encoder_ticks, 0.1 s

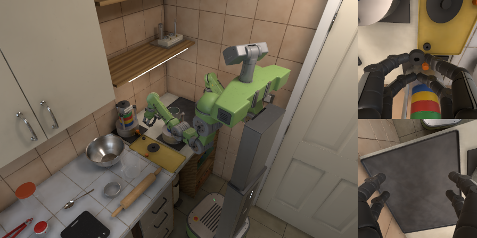R joints 15 -29 92 53 112 156 12, 445 -295 190, 0 0 -100, 8 100 0, 105, tips 19 -61 146, 18 61 146, -18 61 147, -18 -61 147. L joints -6 11 55 46 135 120 64, 638 154 166, 25 4 -97, -17 99 0, 21, tips 18 17 147, 18 -20 146, -18 -8 143, -18 6 143. Torso joints 838. Base. Camera -390 875 1221, 54 -55 -63, -71 -71 0
2217,1720,3090,2653,3327,3827,2187,105,19,-61,146,18,61,146,-18,61,147,-18,-61,147,1978,2171,2673,2569,3584,3417,2772,21,18,17,147,18,-20,146,-18,-8,143,-18,6,143,838,0,0,2048

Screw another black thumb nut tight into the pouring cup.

2217,1719,3090,2654,3327,3827,2187,106,18,-61,146,18,61,147,-18,61,147,-18,-62,147,1930,2198,2718,2544,3523,3502,2762,6,18,10,145,18,-10,143,-18,-9,144,-18,8,144,838,0,0,2048
